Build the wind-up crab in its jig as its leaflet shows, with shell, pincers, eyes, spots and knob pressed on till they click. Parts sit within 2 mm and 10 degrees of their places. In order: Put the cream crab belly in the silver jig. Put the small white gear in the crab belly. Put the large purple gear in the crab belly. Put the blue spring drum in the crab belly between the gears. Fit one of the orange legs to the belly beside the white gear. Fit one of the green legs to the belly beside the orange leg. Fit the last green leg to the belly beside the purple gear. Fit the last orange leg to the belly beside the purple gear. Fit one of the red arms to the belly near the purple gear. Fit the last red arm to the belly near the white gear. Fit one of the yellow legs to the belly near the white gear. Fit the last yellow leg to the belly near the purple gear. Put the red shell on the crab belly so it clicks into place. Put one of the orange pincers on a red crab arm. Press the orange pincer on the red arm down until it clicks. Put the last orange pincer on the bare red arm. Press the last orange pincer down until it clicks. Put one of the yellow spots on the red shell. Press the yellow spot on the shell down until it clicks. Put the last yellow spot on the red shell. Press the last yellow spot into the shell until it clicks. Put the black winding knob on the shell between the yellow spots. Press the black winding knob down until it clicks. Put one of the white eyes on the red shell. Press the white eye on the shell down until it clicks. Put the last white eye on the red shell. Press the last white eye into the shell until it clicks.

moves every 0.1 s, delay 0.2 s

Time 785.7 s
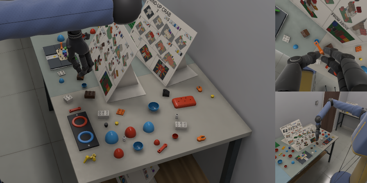C542 R436776591505600499583496445003t500487676i515515678m485510677e487647510

R471508555501480499500e475505552
R471511551501483499500
R474513546501487500500
R477514540502490500500
R482517530502493499500
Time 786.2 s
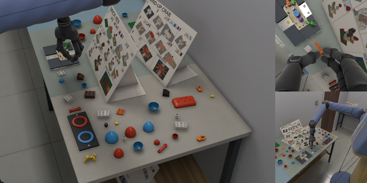C542 R420781622506600501598494480003t500487676i515515678m485510677e472650542

R487516522501497499500
R491513514501499500500
R495510507
R498506503
hold
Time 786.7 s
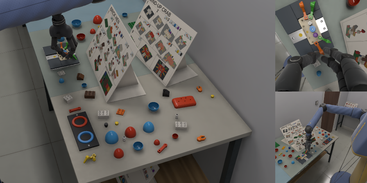C542 R412790638506600503599494491003t500487676i515515678m485510677e462657556

R499500499
hold
hold
hold
hold
